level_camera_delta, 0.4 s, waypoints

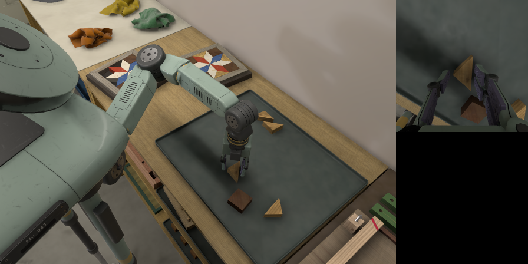R 114 840 569, 0 100 0, 98 0 -19, 51. Base. Camera 882, 0 76 65, 100 1 0

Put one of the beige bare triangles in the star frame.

R500500500500500500460 B500500500
